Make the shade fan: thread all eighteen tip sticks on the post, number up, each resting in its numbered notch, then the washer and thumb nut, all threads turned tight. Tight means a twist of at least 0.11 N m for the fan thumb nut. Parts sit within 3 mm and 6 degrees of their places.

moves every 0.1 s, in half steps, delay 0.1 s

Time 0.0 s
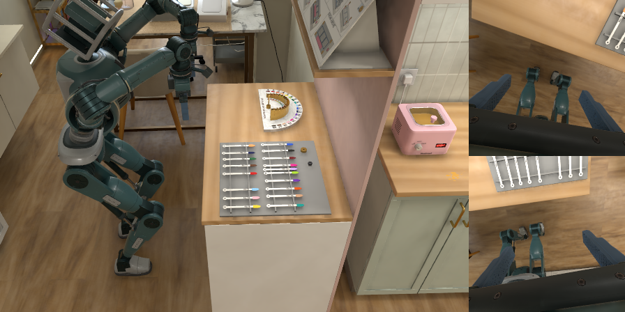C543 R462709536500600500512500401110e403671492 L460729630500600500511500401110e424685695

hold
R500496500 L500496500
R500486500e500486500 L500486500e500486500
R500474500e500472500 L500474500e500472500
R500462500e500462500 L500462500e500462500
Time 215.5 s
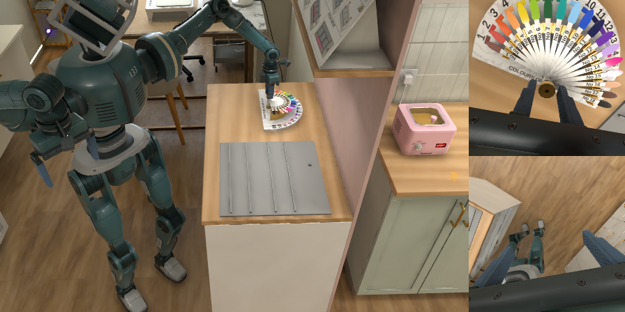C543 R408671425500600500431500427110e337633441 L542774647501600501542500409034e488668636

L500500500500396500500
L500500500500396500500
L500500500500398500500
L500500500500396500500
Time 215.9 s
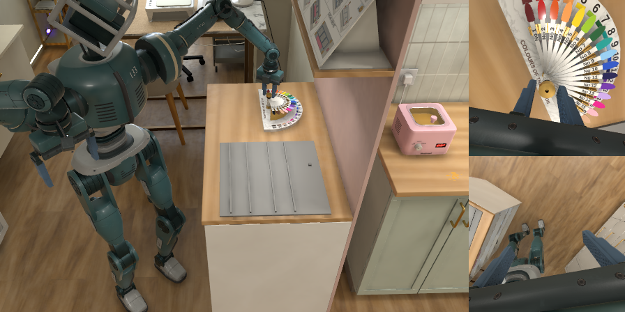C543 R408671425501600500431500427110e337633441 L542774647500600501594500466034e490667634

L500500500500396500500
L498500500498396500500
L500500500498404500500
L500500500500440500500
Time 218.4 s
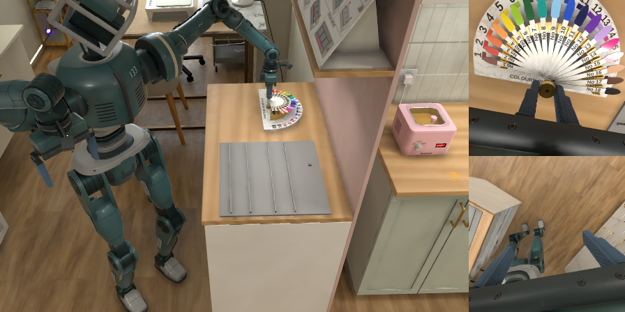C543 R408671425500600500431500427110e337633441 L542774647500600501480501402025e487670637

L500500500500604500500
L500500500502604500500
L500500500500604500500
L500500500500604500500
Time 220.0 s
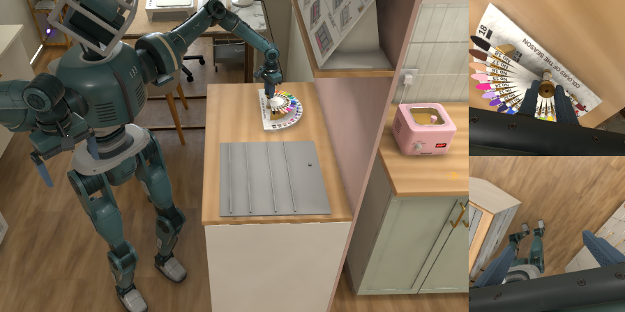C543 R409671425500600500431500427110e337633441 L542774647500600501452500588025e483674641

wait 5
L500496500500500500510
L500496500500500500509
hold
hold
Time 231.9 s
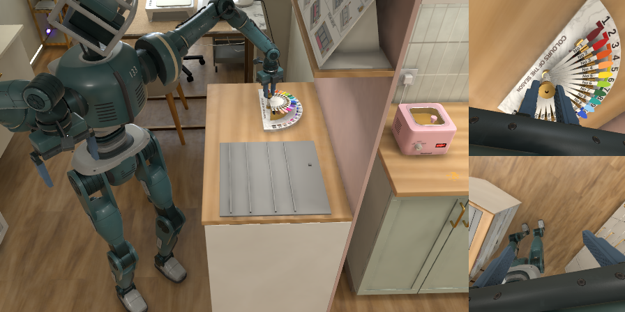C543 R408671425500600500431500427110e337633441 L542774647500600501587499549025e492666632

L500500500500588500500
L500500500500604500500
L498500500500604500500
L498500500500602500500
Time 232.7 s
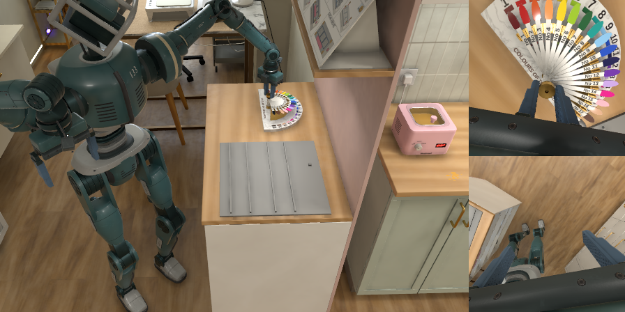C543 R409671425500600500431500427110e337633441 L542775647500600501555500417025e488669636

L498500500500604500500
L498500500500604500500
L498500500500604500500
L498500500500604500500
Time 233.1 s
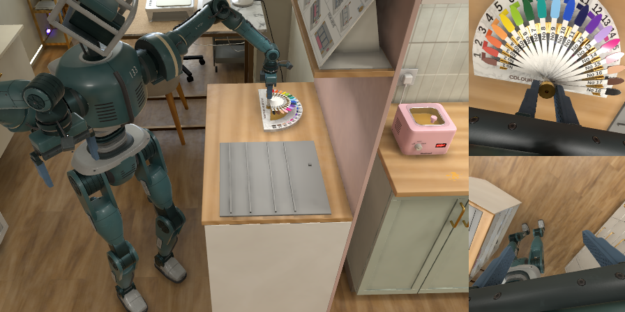C543 R409671425500600500431500427110e337633441 L542775647500600500480501402025e487670638

L498500500500604500500
L498500500500604500500
L498498500502604500500
L498498500500604500500
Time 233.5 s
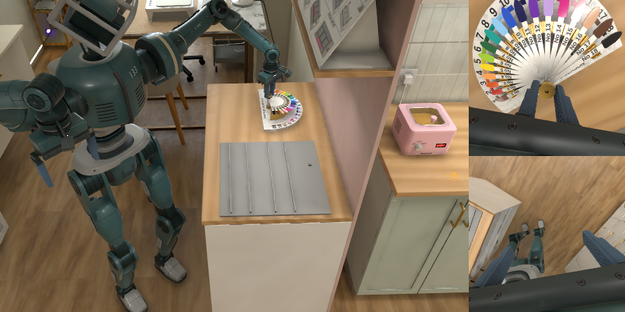C543 R409671425500600500431500427110e337633441 L542775647500600501416501446025e485672639

L500498500500598500500
L500498502500574500500
L500498502500548500500
L500498502500536498500
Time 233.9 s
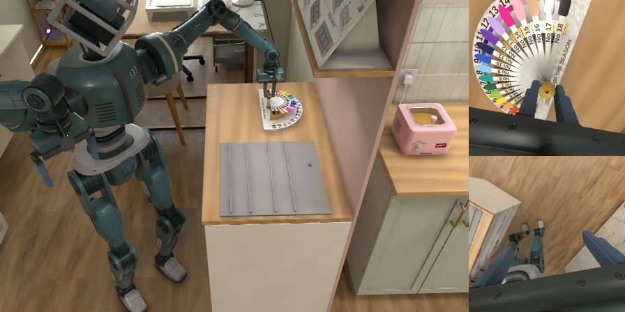C543 R408671425500600500431500427110e337633441 L542775647500600501400500499025e484673640

L500498500500534498500
L500498500500534500500
L500498500500538500500
L500498502502562500500
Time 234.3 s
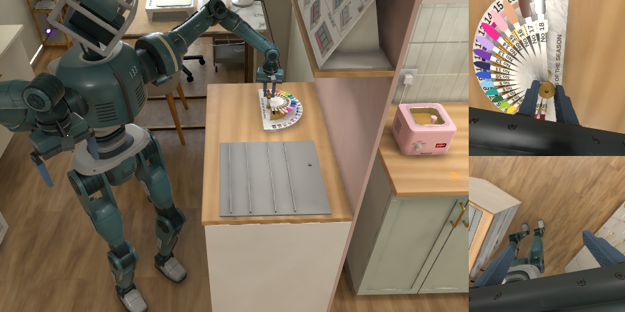C543 R408671425500600500431500427110e337633441 L542775647500600500404500527025e484673640

L500498502500590500500
L500498500500602500500
L500498500500596498500
L500498500500560498500
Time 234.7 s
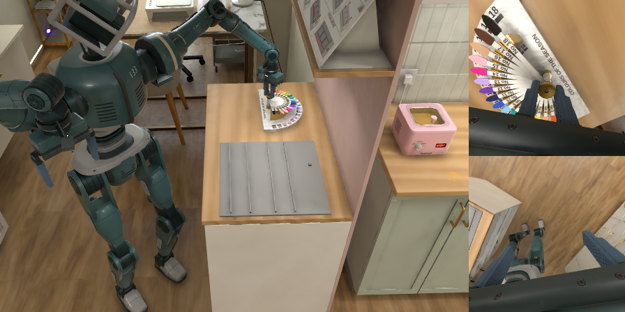C543 R409671425500600500431500427110e337633441 L542775647500600500443500582025e483674641

L500498500500522500500
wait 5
L502496500
hold
hold
L502496500500500498510
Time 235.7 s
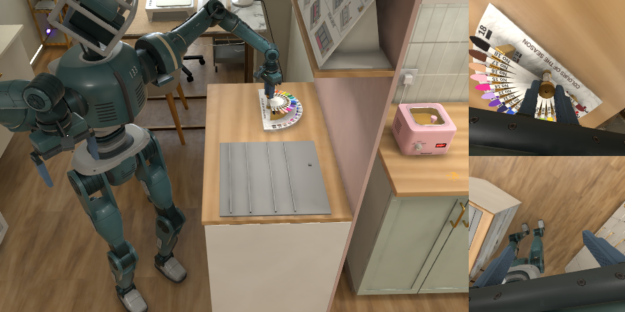C543 R408671425500600500431500427110e337633441 L542775647500600500451500587025e483674641

L502496500500500498509
hold
hold
L498500500500478502500
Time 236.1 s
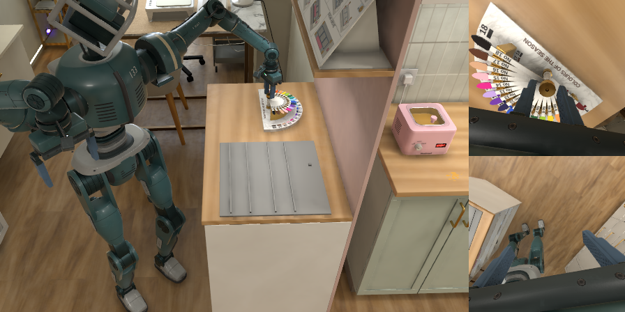C543 R408671425501600500431500427110e337633441 L542774647501600501451500587034e483674641

L498500500500436502500
L500502500500408500500
L500502500500400500500
L500500500500400500500
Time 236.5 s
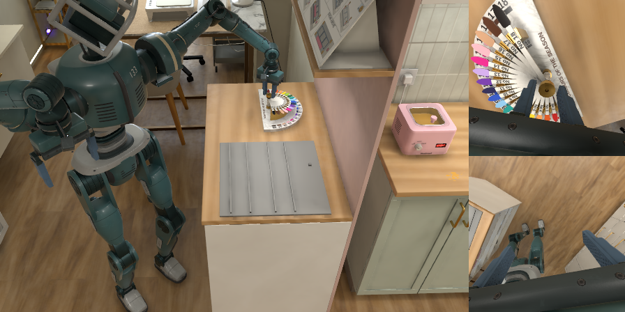C543 R408671425501600500431500427110e337633441 L542774647500600501411500545034e484673640

L500500500500400500500
L500500500500400500500
L500500500500400500500
L500500498500400500500
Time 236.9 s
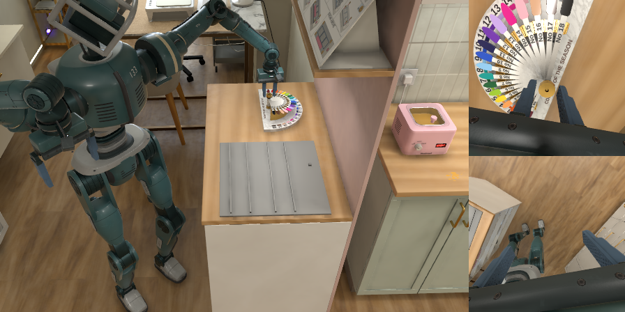C543 R408671425501600500431500427110e337633441 L542774647500600501404501471034e485672639

L500500500500398500500
L500500500500400500500
L500500500498400500500
L498500500498400500500e509490491
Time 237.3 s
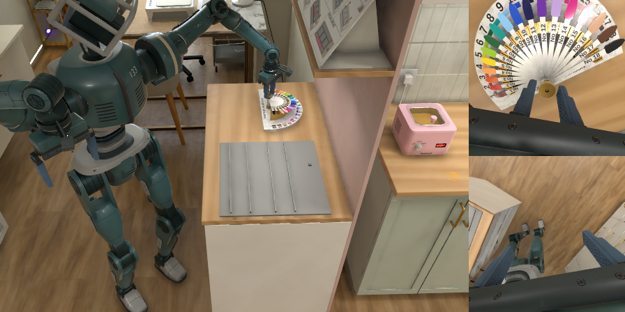C543 R408671425501600500431500427110e337633441 L542774647500600501451501413034e486671638

L500500500500400500500
L500500500500398500500
L500500500500400500500
L500500500500400500500
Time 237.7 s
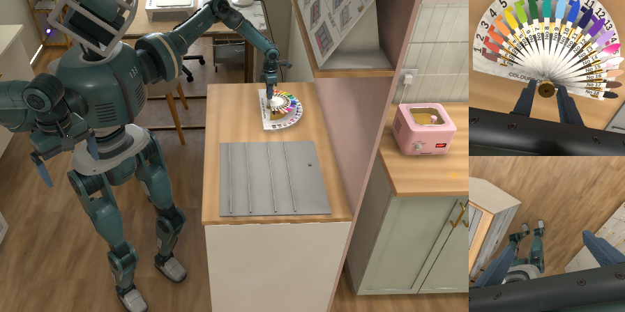C543 R408671425501600500431500427110e337633441 L542774647500600501524501403034e488669636

L500500500500400500500
L500500500500400500500
L500500500498400500500
L500500500498398500500
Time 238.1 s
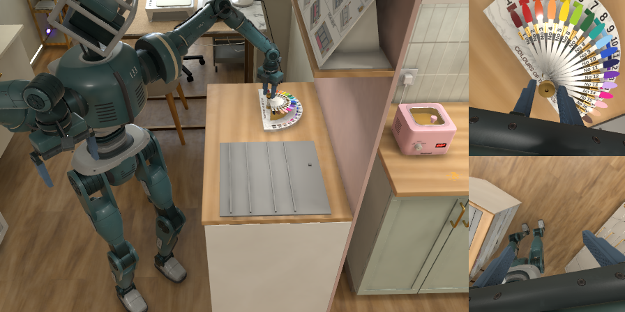C543 R408671425501600500431500427110e337633441 L542774647500600501585500447034e489668635

L500500500500400500500
L500500500500422500500
L500500500500462500500
hold
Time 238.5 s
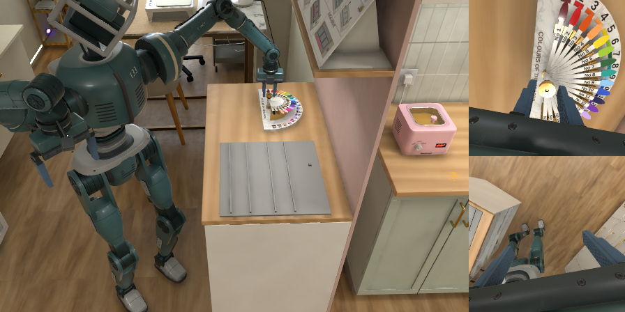C543 R408671425500600500431500427110e337633441 L542774647500600501600500499034e490667634

hold
L500500500500502500466
hold
hold
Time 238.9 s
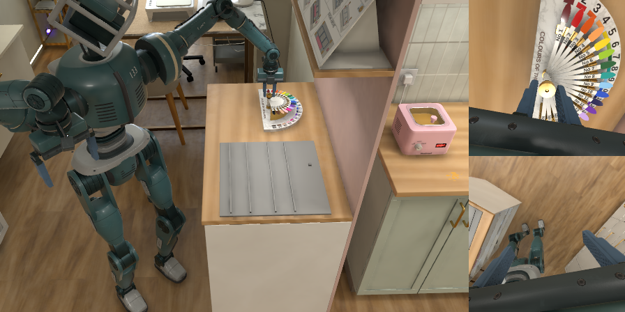C543 R408671425500600500431500427110e337633441 L542774647500600501600500498024e490667634

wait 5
L498502500
hold
hold
L498502500500546500500
L498502500500590500500
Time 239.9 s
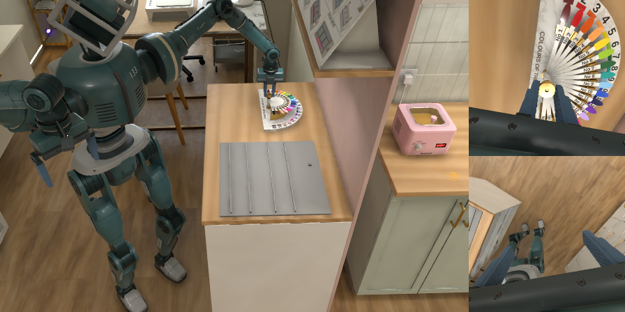C543 R408671425500600500431500427110e337633441 L542774647500600501599500485024e490667634

L500502500500606500500
L500502500500608500500
L500502500500608500500
L500502500502610500500
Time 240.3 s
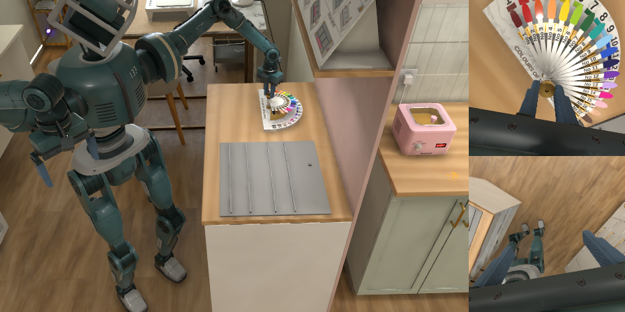C543 R408671425501600500431500427110e337633441 L542774647500600500557500418024e488669636

L500502500502608500500
L500502500500608500500
L500502500500610500500
L500502500500608500500
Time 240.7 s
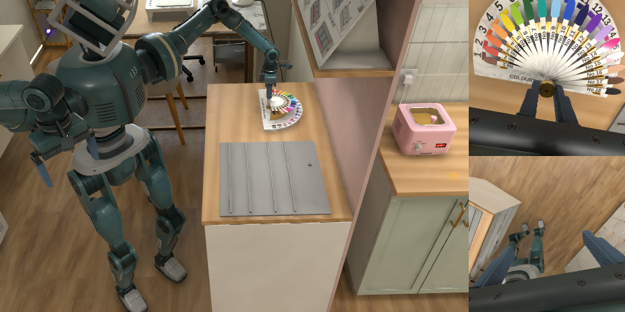C543 R408671425501600500431500427110e337633441 L542775647500600501479501402023e486670638

L500502500500608500500
L500502500500608500500
L500500500500610500500
L500500500500608500500
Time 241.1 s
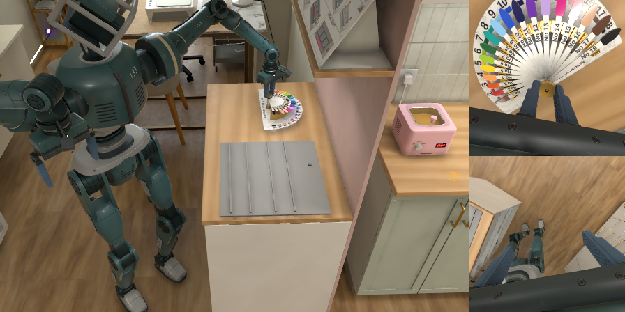C543 R408671425501600500431500427110e337633441 L542775647500600501414501449023e485672639

L500500500500608500500
L500500500502606500500
L500500500502590500500
L500500500500572500500
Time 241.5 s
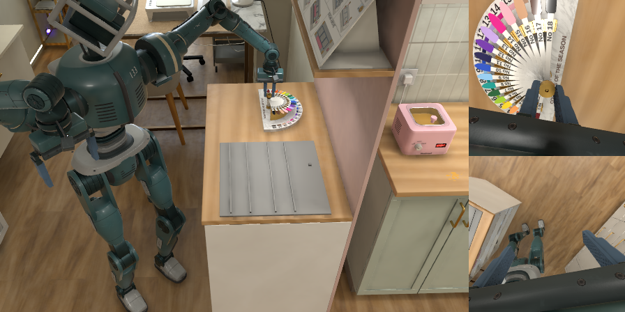C543 R408671425501600500431500427110e337633441 L542775647500600501402500522023e484673640

L500500500500552500500
L500500500500538500500
L500500500500528500500
L500500500500494500500
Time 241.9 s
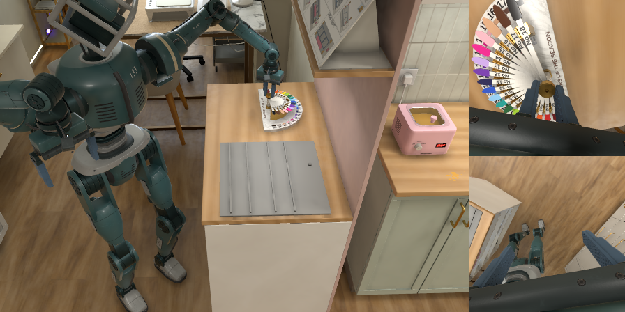C543 R408671425501600500431500427110e337633441 L542775647500600501414500550024e483674640

hold
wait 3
L500500500500502500500
L500500500500506500500
hold
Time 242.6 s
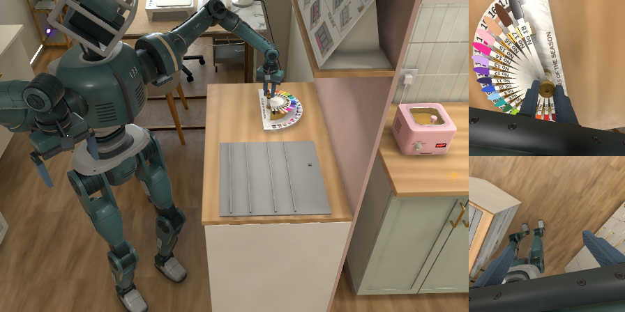C543 R408671425501600500431500427110e337633441 L542775647500600501410500545024e484674640

hold
L500500500500504500518
hold
hold
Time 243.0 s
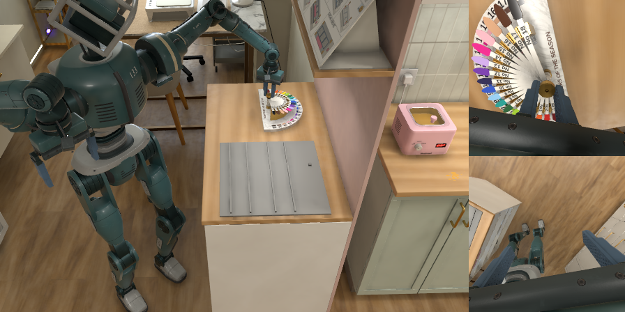C543 R408671425501600500431500427110e337633441 L542775647500600501411500546031e484674640

hold
L500498500
L500492500
L500484500500500500518
